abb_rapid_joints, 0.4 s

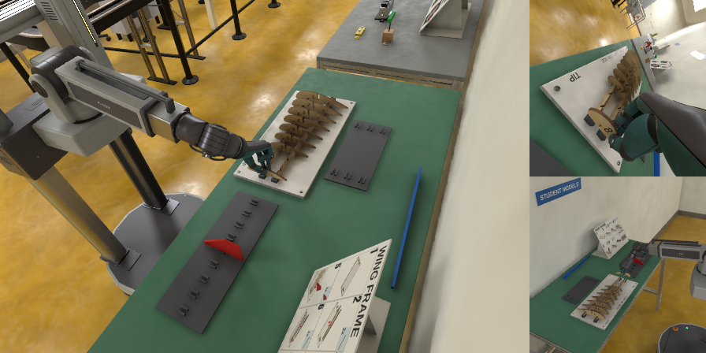R joints 5 80 58 41 -65 -113, 648 61 64, 39 -4 -92, 5 100 -2, 2, tips 14 39 122, 23 55 121, 6 56 123, -8 29 64, -17 31 56. Torso joints 714. Base. Camera 1014 -538 794, -36 57 -74, 90 41 -12
MoveAbsJ [4.8,79.7,58.2,41.4,-64.9,-113.1], vmax, fine, tool0;
g_MoveTo 1.7;
Set_thumb [13.9,39.0,121.5];
Set_index [23.0,55.4,121.2];
Set_middle [6.3,56.0,122.7];
Set_ring [-7.9,28.7,64.2];
Set_little [-17.2,31.2,56.5];
Set_torso [713.9];
Set_base [0.0,0.0,0.0];

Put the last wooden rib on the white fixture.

MoveAbsJ [-4.7,80.1,65.5,39.7,-59.7,-105.1], vmax, fine, tool0;
g_MoveTo 0.0;
Set_thumb [15.0,49.1,117.5];
Set_index [22.0,50.4,120.1];
Set_middle [6.3,50.1,120.1];
Set_ring [-8.1,29.2,63.0];
Set_little [-16.7,31.2,57.2];
Set_base [0.0,0.1,0.0];
